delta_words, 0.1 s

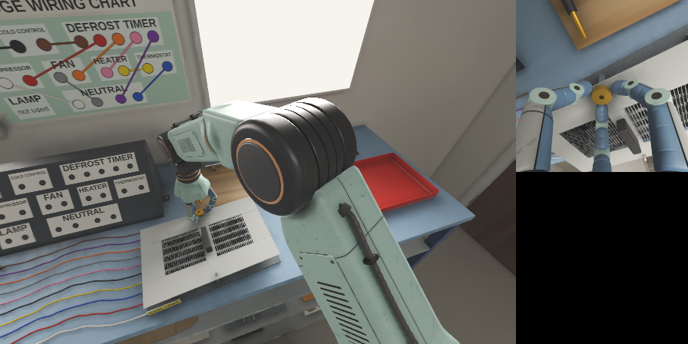R -178 560 418, 0 100 0, 80 0 -60, 30, tips 0 -23 146, 20 11 147, -20 11 147. Base. Camera 633, 0 69 72, 100 0 0

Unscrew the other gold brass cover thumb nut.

R right 0 ccw 2 close 10t500504501i495498500m505497500 B500500500
